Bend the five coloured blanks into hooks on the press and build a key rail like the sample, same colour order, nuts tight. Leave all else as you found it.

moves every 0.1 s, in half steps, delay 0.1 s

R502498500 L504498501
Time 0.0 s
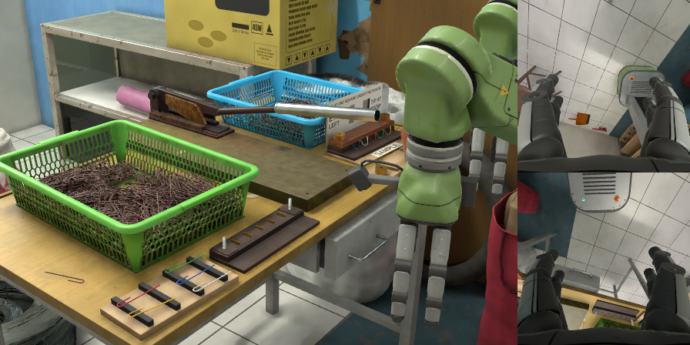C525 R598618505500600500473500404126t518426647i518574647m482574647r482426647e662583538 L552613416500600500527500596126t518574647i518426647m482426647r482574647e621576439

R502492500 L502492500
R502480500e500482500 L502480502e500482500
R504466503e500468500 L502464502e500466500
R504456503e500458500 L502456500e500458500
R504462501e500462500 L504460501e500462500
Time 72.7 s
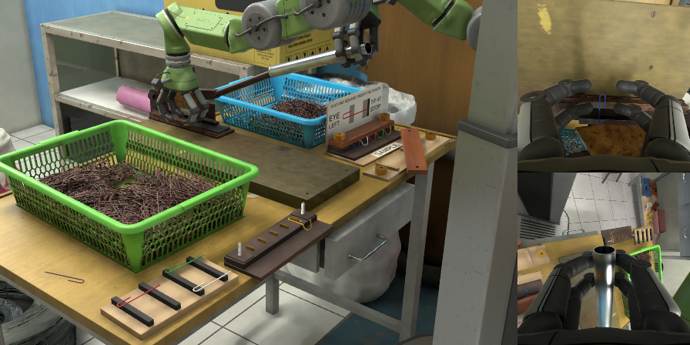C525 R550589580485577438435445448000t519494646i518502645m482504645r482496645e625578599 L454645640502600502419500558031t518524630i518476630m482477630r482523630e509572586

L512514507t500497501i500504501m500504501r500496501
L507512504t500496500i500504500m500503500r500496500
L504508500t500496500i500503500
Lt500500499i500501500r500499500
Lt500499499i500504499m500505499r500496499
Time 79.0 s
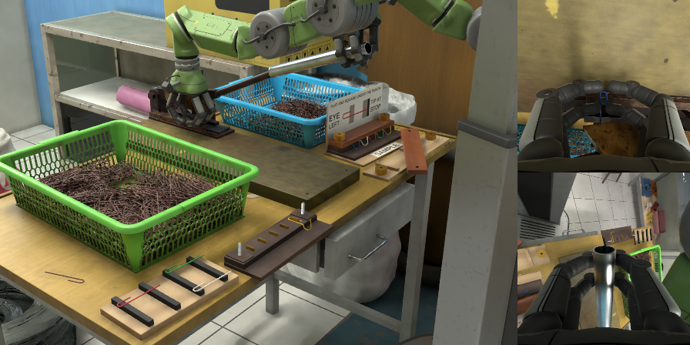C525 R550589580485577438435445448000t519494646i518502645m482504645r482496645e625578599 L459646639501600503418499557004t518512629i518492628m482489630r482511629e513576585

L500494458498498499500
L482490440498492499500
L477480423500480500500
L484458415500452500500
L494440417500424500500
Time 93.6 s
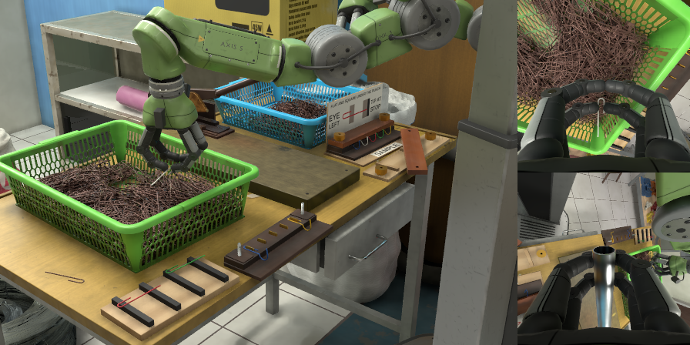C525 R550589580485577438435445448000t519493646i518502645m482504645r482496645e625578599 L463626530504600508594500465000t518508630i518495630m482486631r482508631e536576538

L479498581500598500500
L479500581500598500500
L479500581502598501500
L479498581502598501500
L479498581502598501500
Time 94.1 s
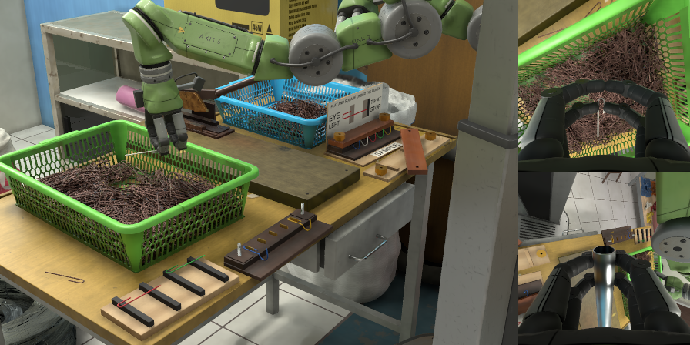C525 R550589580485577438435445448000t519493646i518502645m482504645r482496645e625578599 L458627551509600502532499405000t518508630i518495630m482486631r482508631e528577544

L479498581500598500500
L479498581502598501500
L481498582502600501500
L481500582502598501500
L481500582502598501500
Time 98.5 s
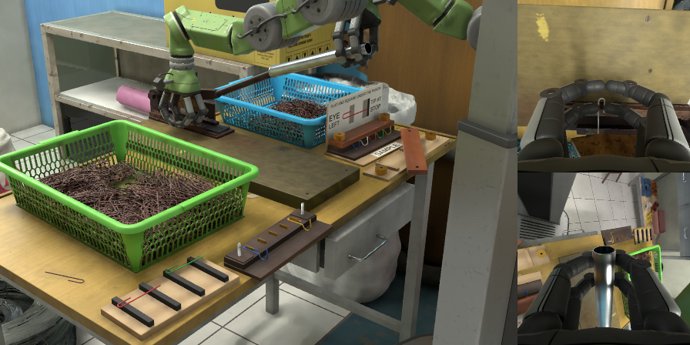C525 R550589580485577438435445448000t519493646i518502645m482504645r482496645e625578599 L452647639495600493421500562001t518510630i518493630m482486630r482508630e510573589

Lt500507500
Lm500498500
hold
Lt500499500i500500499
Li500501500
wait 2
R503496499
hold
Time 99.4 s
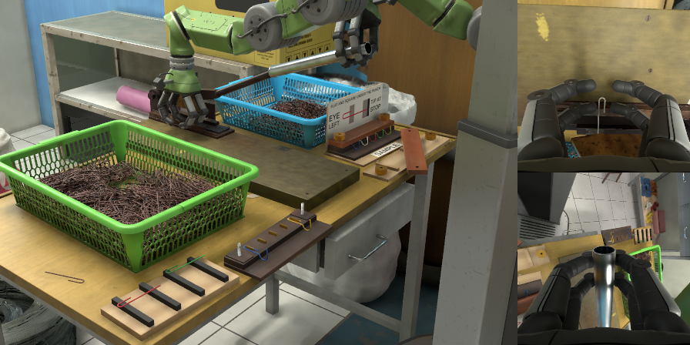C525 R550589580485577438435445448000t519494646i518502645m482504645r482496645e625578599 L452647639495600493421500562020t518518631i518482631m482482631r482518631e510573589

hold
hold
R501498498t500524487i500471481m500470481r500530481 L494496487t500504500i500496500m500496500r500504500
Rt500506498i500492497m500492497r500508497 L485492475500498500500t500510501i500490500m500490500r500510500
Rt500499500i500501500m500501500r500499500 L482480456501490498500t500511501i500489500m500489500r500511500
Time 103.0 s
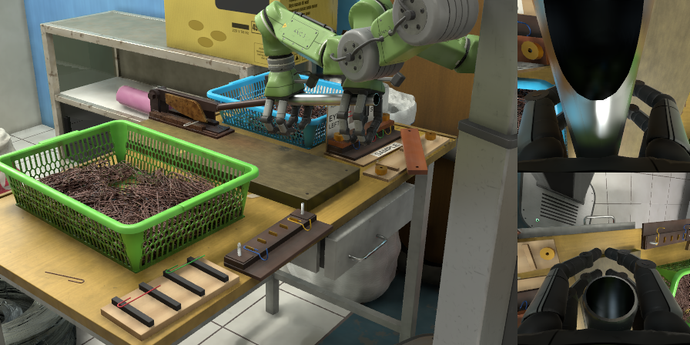C525 R554629573490593464438466429003t519490647i518509647m482510646r482490647e635590594 L520639607514599494439504421020t518518631i518481631m482482631r482518631e554578548

R503538495502500501500 L501526498t500497500i500502499
R503542495 L502532497t500503499i500505498m500505498r500495498
R504548493503500499500 L502536497497500501500t500501500i500502500m500502500r500498500
R504552493503500499500 L503542495497498501500i500501500m500501500r500499500
R504558493 L503548495t500496499i500502499m500502499r500497499
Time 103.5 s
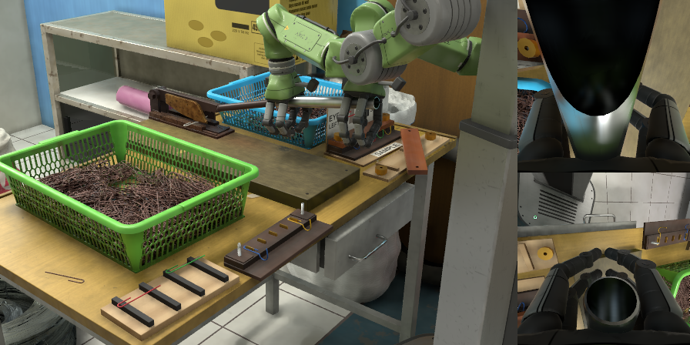C525 R554630573488593465439465429003t519490647i518509647m482510646r482490647e635591594 L519640608512599497438505421010t518516630i518490630m482489630r482511630e554579547

R502560492503502499500 L503550495496500500500t500497500i500499500m500500501r500500501
R502558492 L503552495t500499500i500501500m500502500r500499500
R502556492503500499500 L503552495496500500500t500497499i500504498m500504498r500496498
R502554492 L503552495t500499500i500499500m500499500r500501500
R501552491503502499500 L503550495i500498501
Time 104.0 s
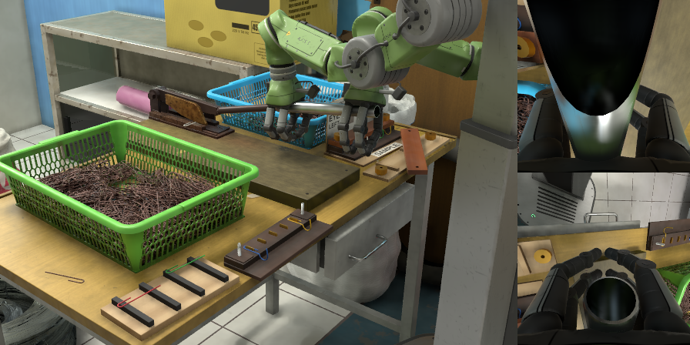C525 R554635572487593466440465428003t519490647i518509647m482510646r482490647e636593594 L519644608511599499438506421005t518512630i518491630m482491630r482509630e555581546

R500548493 L503548495493498500500t500500501
L503546495i500499501
R502544492
hold
L503546495492500498500
hold
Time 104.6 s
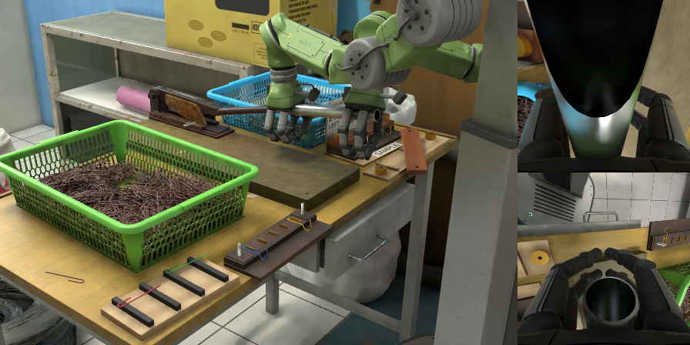C525 R554637572485593465440464429003t519490647i518509647m482510646r482490647e637594594 L519645608510599500438506421006t518511631i518489631m482489630r482511630e555582546

hold
R501534494t500503500i500497500m500498500r500503500 L504534493t500503500i500497500m500497500r500503500
R503524495t500505500i500495500m500496500r500505500 L503522495t500508500i500492500m500492500r500509500
R502516497t500505500i500495500m500495500r500505500 L503510495490500497500t500513500i500486500m500487500r500514500
R502508497m500495500r500504500 L502496497t500514502i500486500m500486500r500514500
R503498499t500505498i500493497m500494498r500506497 L501484498i500490500r500510500
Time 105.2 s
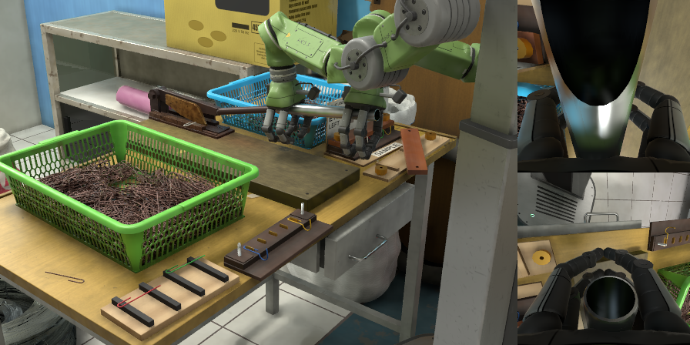C525 R554636572486593466439465429000t519494647i518507647m482507647r482493647e638594593 L520644608512599497438505421026t518521631i518480631m482480630r482521631e555581546

R502490501t500505498i500492497m500494497r500507497 L500474500496500500500t500505501
R503484502 L500468500
R504478505t500505498 L500468500497500498500t500500498
R506478506 L495470504
R505480508 L487468511
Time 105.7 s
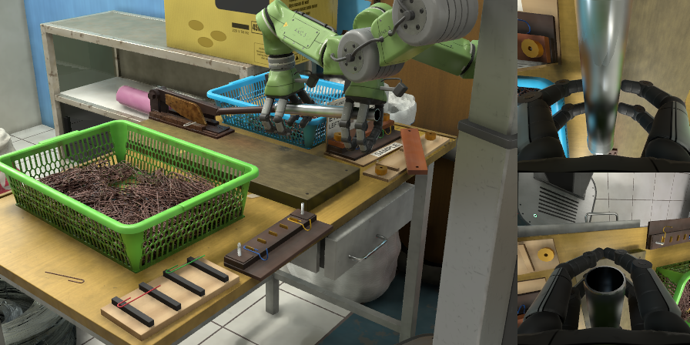C525 R555632573486593467439466428000t519494647i518506647m482506646r482494647e638593593 L519637608513599495439504421040t518528631i518472631m482472630r482528631e554578547

R505480508t500504498i500493497 L474456519499500497500
R503480507m500495498 L464440525498500496500
R503480507i500494497 L453424532
R505478508 L445418537498502499500
R505474508498500499500t500504498r500505498 L428432534502518501500
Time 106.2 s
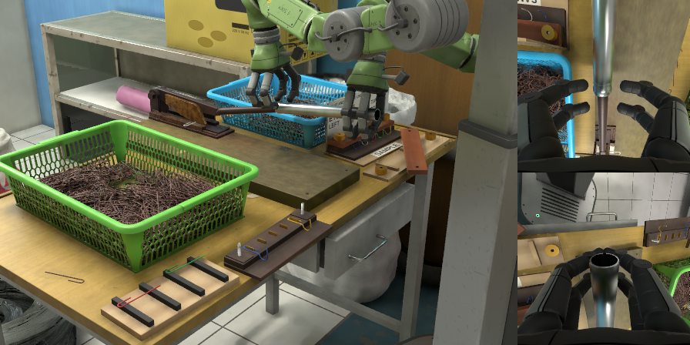C525 R555627575486593467439466429000t519494647i518506647m482506647r482494647e638591594 L510623614515599493439504421040t518528631i518472631m482472630r482528631e548570555

R503468507497500498500 L414456525504534505500
R498452508492500498500m500496498 L409484515508548507500
R494438506488500497500t500504498 L409502508509556508500
R490424505483502497500t500511495i500488494m500488494r500513494 L409512503511560509500e459524522
R488422504480502498500t500524486i500471481m500471482r500529481 L408516501511562509500e459522517
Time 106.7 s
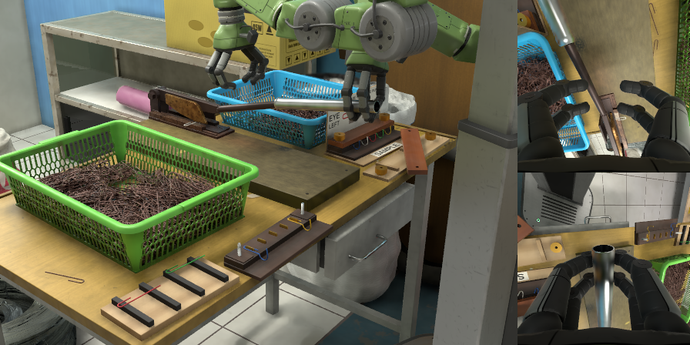C525 R555616577488591461438462431000t519492648i518505646m482507646r482494647e635587594 L488615620509599494414505449040t518528631i518472631m482472630r482528631e535568568

R487422506479504499500t500534477i500459466m500459467r500542466 L410516502510562511500
R486424508478504501500t500535475i500459465m500458465r500542464 L413520505510562511500
R483422509477504500500t500534476m500459466r500542465 L422524513509562508500
R481426507477506503500t500533477m500459467 L434532521509562505500
R485440505480506502500t499534477i500459466 L445540530507562504500
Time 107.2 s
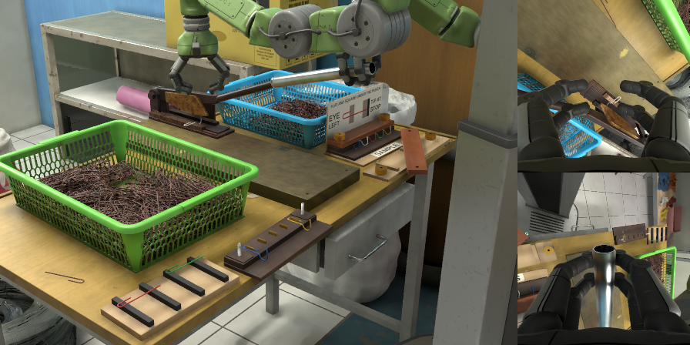C525 R552597579487582444436450442000t519494646i518503645m482504645r482496645e628580597 L465620622502600499400502501040t518528631i518472631m482472630r482528631e523573573

R489456503486504501500 L453546535505562503500
R493474500 L457548537504562500500
R497486498497500501500t500534477 L459548536504560500500
L468554534503550502500
Rr500542466 L477558530503536502500
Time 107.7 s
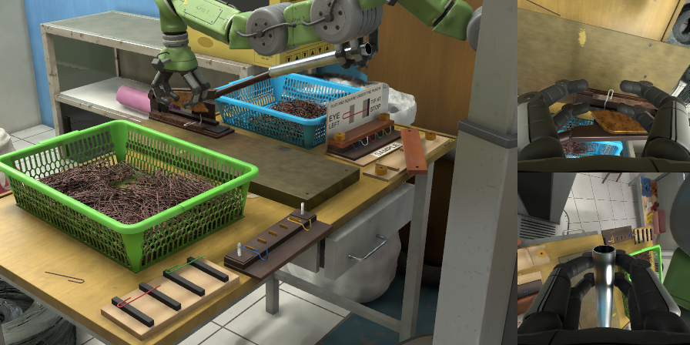C525 R550590580485577438435445448000t518494646i518502645m482504645r482496645e625578599 L453631632503600501415502552040t518528631i518472631m482472630r482528631e511573581

L491554523503520502500
L499542513
L504526505
hold
L503502499
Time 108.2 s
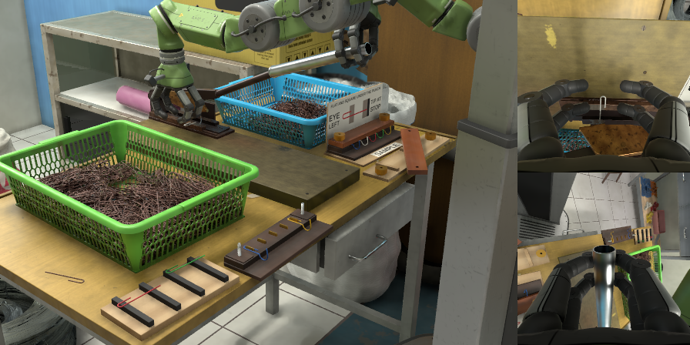C525 R550589580485577438435445448000t518494646i518502645m482504645r482496645e625578599 L451641636503600502422501562040t518528631i518472631m482472630r482528631e508572585

hold
L503500499t500497500i500503500m500503500r500497500
L507504504t500491500i500509500m500508500r500492500
L511510509t500496500i500503500m500503500r500497500
L515516514t500498499i500503498m500503498r500497498
L517518515502502501500t500502500i500502500m500502500r500498500
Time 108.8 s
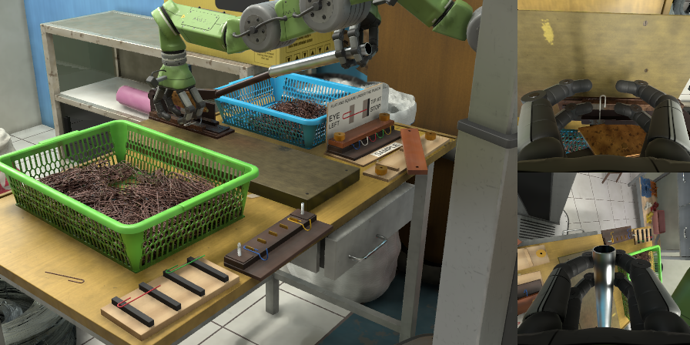C525 R550590580485577438435445448000t518494646i518502645m482504645r482496645e625578599 L452643638502600503422500562028t518522631i518478631m482477630r482523631e508573585

L513516513t500498500i500505500m500504500r500496500
L511514509t500497501m500504501r500496501
L509512505t500496500i500504500m500504500r500496500
L507510504t500496500m500503500r500496500
L503506502t500501500i500501500m500501500r500499500
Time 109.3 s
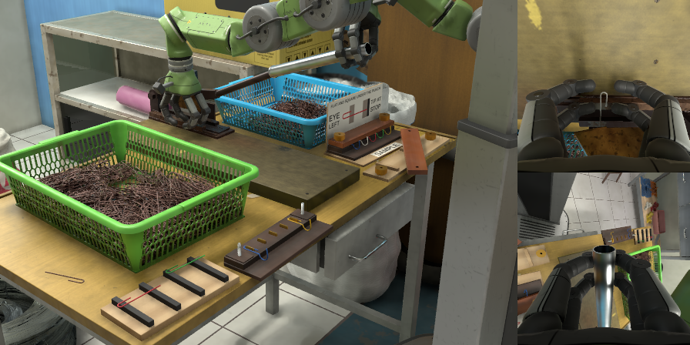C525 R550590580485577438435445448000t518494646i518502645m482504645r482496645e625578599 L455647641502600503422500563022t518520631i518482630m482481630r482519630e510573587

Lt500499499i500504499m500503499r500497499
Lt500498498i500506498m500505498r500495498
hold
Lt500498500i500503499m500503500r500497500
L502500497499500502500t500498500i500502499m500503500r500498500
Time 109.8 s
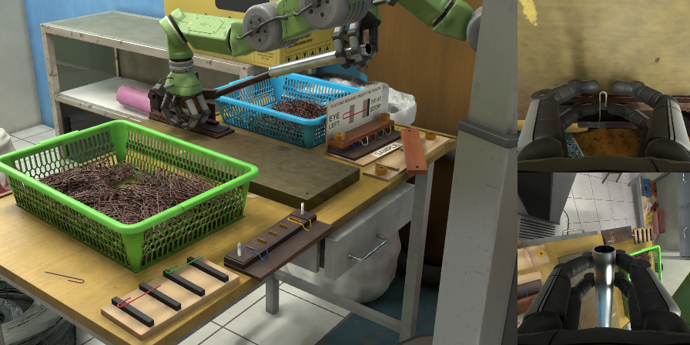C525 R550590580485577438435445448000t518494646i518502645m482504645r482496645e625578599 L455648642502600503422500563013t518517629i518488629m482486628r482513628e509573587

Lt500497500i500502499r500498500
Li500503500m500503500r500497500
Lt500497500i500503500m500503500r500497500
Li500503500r500497500
Lt500498500m500504500r500496500
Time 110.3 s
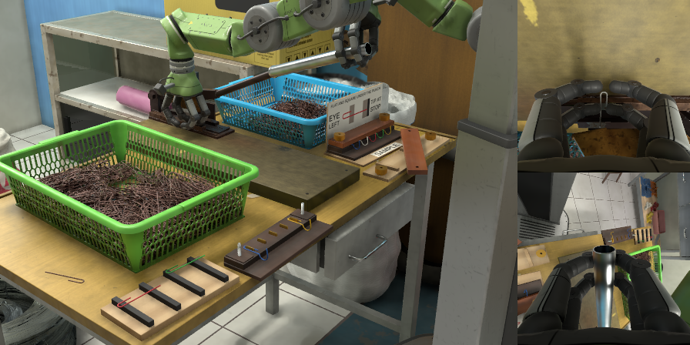C525 R550590580485577438435445448000t518494646i518502645m482504645r482496645e625578599 L455648641501600503422499563007t518514629i518491628m482489628r482511629e510573587

Lm500504499r500496499
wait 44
L508494495
L513488489
L526484481
L532486470
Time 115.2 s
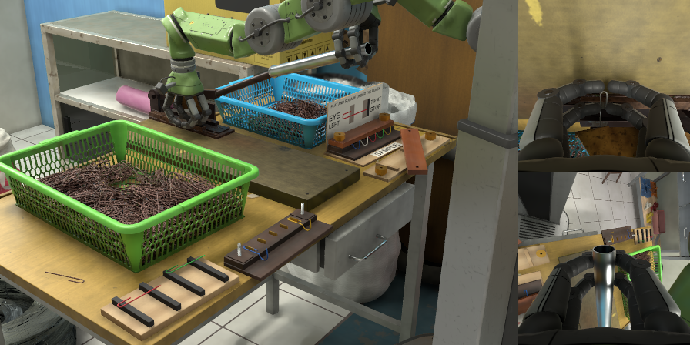C525 R550590580485577438435445448000t518494646i518502645m482504645r482496645e625578599 L456647641501600503422499563003t518512629i518493628m482489629r482511630e511575586

L520492463
L498494457
L482490440501492498500
L477480423501480498500
L485458416500450500500
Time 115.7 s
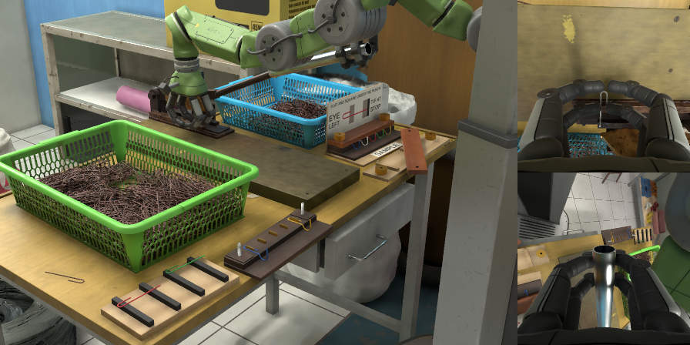C525 R550590580485577438435445448000t518494646i518502645m482504645r482496645e625578599 L458645631501600503421499561003t518512629i518493628m482489629r482511630e516581578

L497438416498422499500
L505434419498406499500
L508442418498402499500
L511460413498400499500
L514474408499400497500
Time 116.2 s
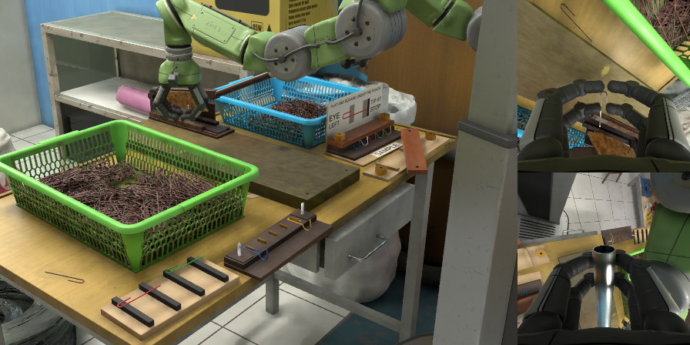C525 R550590580485577438435445448000t518493646i518502645m482504645r482496645e625578599 L457631610499600504400499501003t518512629i518493628m482489629r482511630e521582566

L516486400499400497500
L517492398498402499500
L517496398498402499500e539502458
L517496398499402497500e537502462
L518496396499400497500
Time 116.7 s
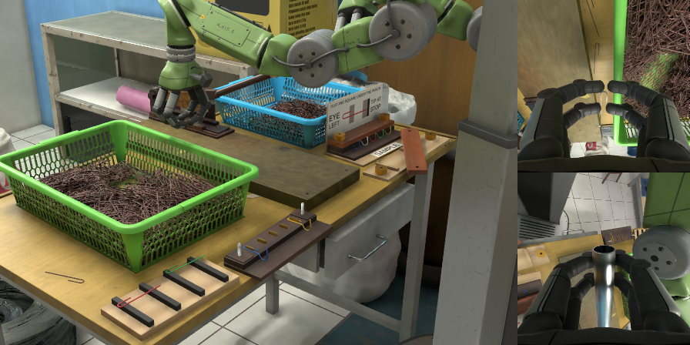C525 R550590580485577438435445448000t518493646i518502645m482504645r482496645e625578599 L461627585497600502436499424003t518512629i518493628m482489629r482511630e532582553

L518496396498400499500
L518496396498402499500
L517494398498404499500
L523496400498402499500
L529498403498402499500
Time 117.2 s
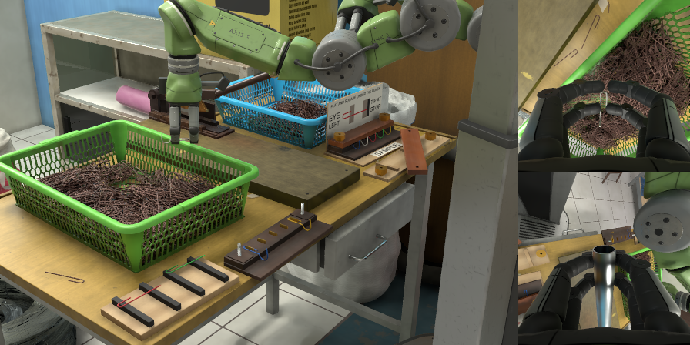C525 R550590580485577438435445448000t518493646i518502645m482504645r482496645e625578599 L465626558497600500518500402003t518512629i518493628m482489629r482511630e541580545

L538498406500402500500
L548498410500402500500e544492489
L556500415498404499500e545502495
L560502417498404499500e545506499
L567506421498402499500e547510503
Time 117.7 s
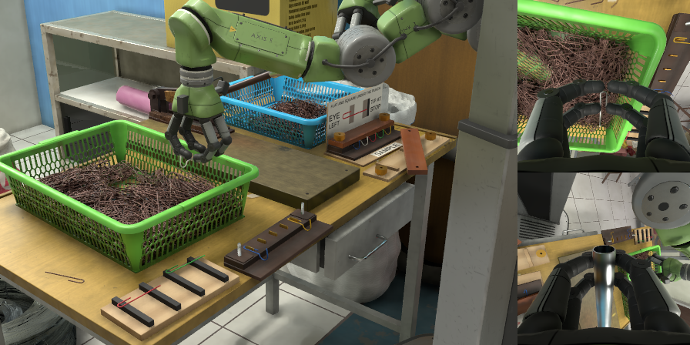C525 R550590580485577438435445448000t518493646i518502645m482504645r482496645e625578599 L475626534499600498587500451003t518512629i518493628m482489629r482511630e552578542

L572510427498402499500e549508508
L577514434498402499500
L581516437498402499500
L581516437498404499500
L577520439500408500500
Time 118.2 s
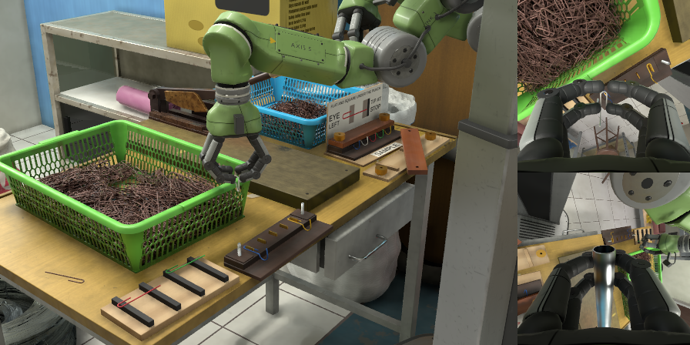C525 R550590580485577438435445448000t518493646i518502645m482504645r482496645e625578599 L494629516501600498593500536003t518512629i518493628m482489629r482511630e564578545

L559540454500428500500
L539560470499452497500
L519560484498476499500
L506546494
L501524498
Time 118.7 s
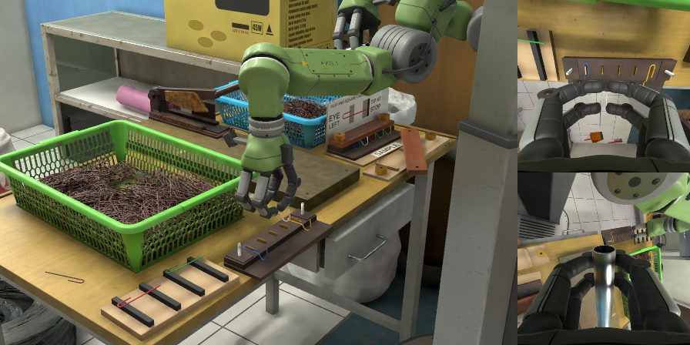C525 R550590580485577438435445448000t518493646i518502645m482504645r482496645e625578599 L507640506503600499560499580003t518512629i518493628m482489629r482511630e569579550

hold
hold
hold
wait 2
L498502499
hold
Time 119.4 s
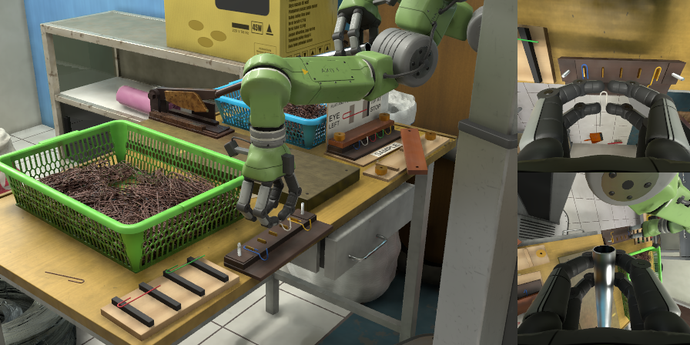C525 R550590580484577438435445448000t518493646i518502645m482504645r482496645e625578599 L508643506502600498560500580003t518512629i518493628m482489629r482511630e570580550

hold
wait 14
L495508504
L489520507501500498500e495512492
L479532511
L476538513499500497500
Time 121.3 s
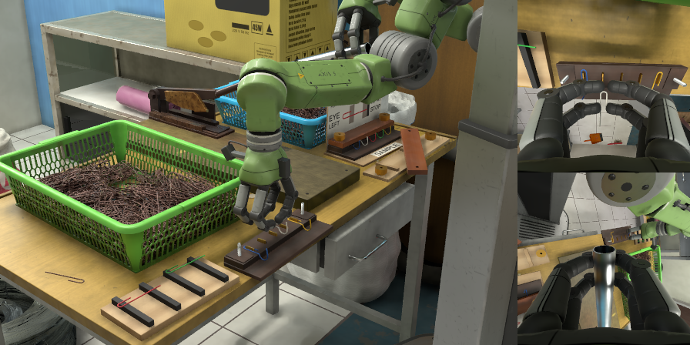C525 R550590580484577438435445448000t518494646i518502645m482504645r482496645e625578599 L506646507503600499560499580003t518512629i518493628m482489629r482511630e569581549

L482536510
L490528505
L497520501
L500514500
L503512499
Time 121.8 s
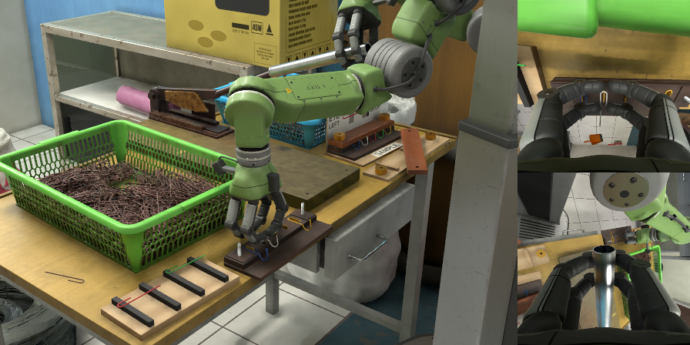C525 R550590580484577438435445448000t518493646i518502645m482504645r482496645e625578599 L502653509504600498560499580003t518512629i518493628m482489629r482511630e567585547

L501510498
L501506498
hold
hold
hold
Lm500503499r500497499
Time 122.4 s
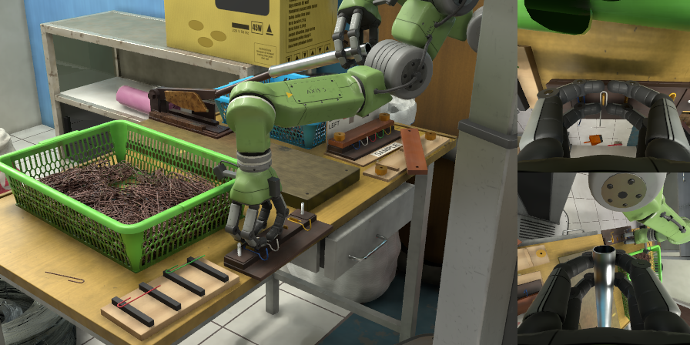C525 R550590580484577438435445448000t518493646i518502645m482504645r482496645e625578599 L502655509504600498560499580003t518512629i518493628m482489629r482511630e567585547

Lt500501500i500497501m500501499r500499499
Lt500502501i500494502m500498500r500502500
Li500494503m500497501r500503501
hold
Lt500501501
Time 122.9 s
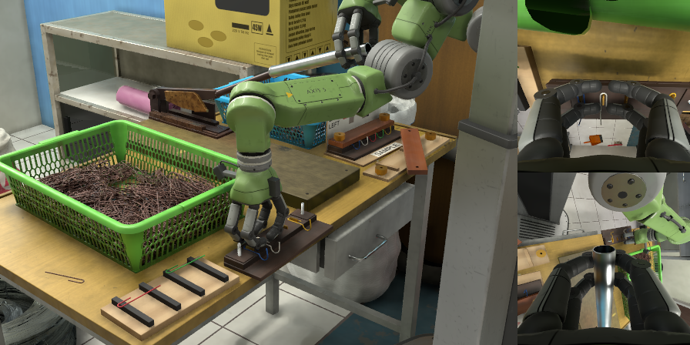C525 R550590580485577438435445448000t518493646i518502645m482504645r482496645e625578599 L502655509504600498560499580009t518513630i518488630m482488630r482512630e567585547

Li500499500
hold
Lt500501500i500498500m500499500r500501500
L501488498t500502500i500497500m500498500r500502500
L499474497i500498500
